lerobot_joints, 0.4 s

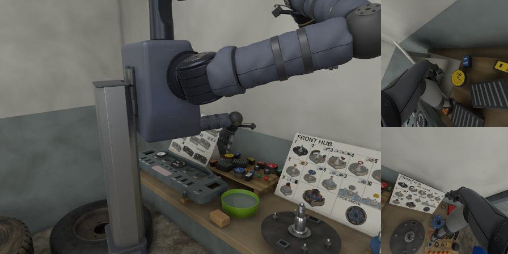R joints 110 47 -74 115 80 -97 66, 490 -166 1439, 0 0 -100, 100 0 0, 96, tips 15 -12 123, 21 106 124, 4 106 125, -13 107 122, -28 104 102. L joints 22 27 -23 84 -7 -100 75, 516 392 981, -19 9 -98, -39 -92 -1, 44, tips 15 -7 124, 15 -87 126, 6 -44 74, -10 -40 66, -22 -39 60. Torso joints 933. Base. Camera -215 -794 1492, 39 88 -27, 91 -41 -3
{"right_j1.pos": 109.7, "right_j2.pos": 47.1, "right_j3.pos": -74.5, "right_j4.pos": 115.4, "right_j5.pos": 80.5, "right_j6.pos": -97.3, "right_j7.pos": 66.1, "right_grip.pos": 100, "right_thumb_x.pos": 14.9, "right_thumb_y.pos": -12.0, "right_thumb_z.pos": 123.1, "right_index_x.pos": 21.1, "right_index_y.pos": 105.6, "right_index_z.pos": 124.2, "right_middle_x.pos": 4.0, "right_middle_y.pos": 106.3, "right_middle_z.pos": 125.3, "right_ring_x.pos": -12.5, "right_ring_y.pos": 106.7, "right_ring_z.pos": 121.6, "right_little_x.pos": -28.1, "right_little_y.pos": 104.4, "right_little_z.pos": 102.2, "left_j1.pos": 21.7, "left_j2.pos": 26.6, "left_j3.pos": -22.6, "left_j4.pos": 83.8, "left_j5.pos": -7.3, "left_j6.pos": -99.8, "left_j7.pos": 74.6, "left_grip.pos": 45, "left_thumb_x.pos": 15.1, "left_thumb_y.pos": -6.8, "left_thumb_z.pos": 124.5, "left_index_x.pos": 15.3, "left_index_y.pos": -87.0, "left_index_z.pos": 125.7, "left_middle_x.pos": 6.3, "left_middle_y.pos": -43.8, "left_middle_z.pos": 74.5, "left_ring_x.pos": -10.0, "left_ring_y.pos": -40.1, "left_ring_z.pos": 66.2, "left_little_x.pos": -21.5, "left_little_y.pos": -39.2, "left_little_z.pos": 59.8, "t1.pos": 933.2, "forward.pos": 0.0, "left.pos": 0.0, "turn_left.pos": 0.0}

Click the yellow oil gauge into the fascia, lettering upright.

{"right_j1.pos": 109.6, "right_j2.pos": 47.2, "right_j3.pos": -74.5, "right_j4.pos": 115.5, "right_j5.pos": 80.5, "right_j6.pos": -97.3, "right_j7.pos": 66.1, "right_grip.pos": 100, "right_thumb_x.pos": 14.9, "right_thumb_y.pos": -12.0, "right_thumb_z.pos": 123.1, "right_index_x.pos": 21.1, "right_index_y.pos": 105.6, "right_index_z.pos": 124.3, "right_middle_x.pos": 3.9, "right_middle_y.pos": 106.3, "right_middle_z.pos": 125.3, "right_ring_x.pos": -12.6, "right_ring_y.pos": 106.7, "right_ring_z.pos": 121.6, "right_little_x.pos": -28.2, "right_little_y.pos": 104.3, "right_little_z.pos": 102.2, "left_j1.pos": 25.3, "left_j2.pos": 25.6, "left_j3.pos": -23.4, "left_j4.pos": 75.6, "left_j5.pos": -6.6, "left_j6.pos": -93.2, "left_j7.pos": 72.2, "left_grip.pos": 46, "left_thumb_x.pos": 15.9, "left_thumb_y.pos": -6.4, "left_thumb_z.pos": 124.6, "left_index_x.pos": 15.2, "left_index_y.pos": -86.9, "left_index_z.pos": 125.8, "left_middle_x.pos": 6.3, "left_middle_y.pos": -43.8, "left_middle_z.pos": 75.0, "left_ring_x.pos": -10.1, "left_ring_y.pos": -40.0, "left_ring_z.pos": 66.6, "left_little_x.pos": -21.4, "left_little_y.pos": -39.1, "left_little_z.pos": 60.3, "t1.pos": 933.6, "forward.pos": 0.0, "left.pos": 0.0, "turn_left.pos": 0.0}
